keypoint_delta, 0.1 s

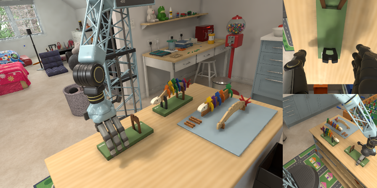R -187 470 581, 5 100 0, 62 -3 -78, 152, tips 0 -89 177, 30 91 178, 0 86 180, -30 90 178. Camera 542, -4 44 90, 99 10 0

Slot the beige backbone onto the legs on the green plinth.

R500499500497500503503500496t500499499i500498500m500501498r500498500
